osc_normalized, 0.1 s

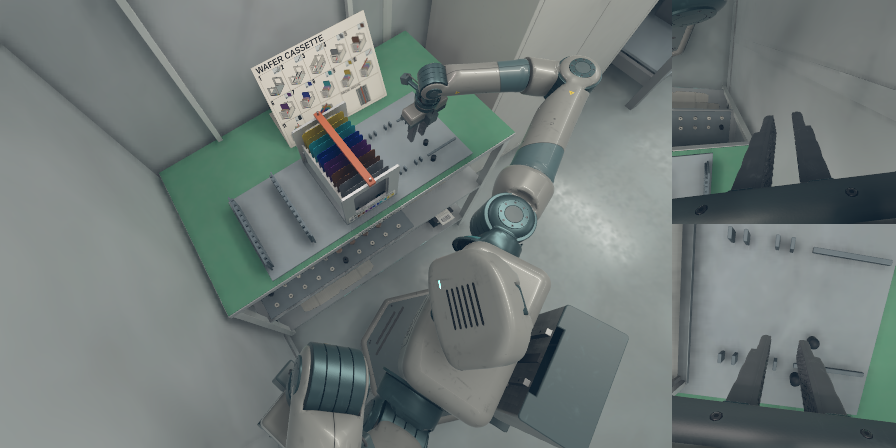R 402 -519 961, 10 -5 -99, -42 -91 0, 31. L 248 285 1304, 24 37 -90, 6 92 39, 20. Base. Camera 147 148 1948, 29 -25 -92, -83 -54 -12

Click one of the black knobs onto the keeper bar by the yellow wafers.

[-0.032, -0.049, -0.044, -0.006, -0.010, 0.000, 0.51, 0.000, 0.000, 0.000, 0.000, 0.000, 0.000, 0.69, 0.000, 0.000, 0.000]
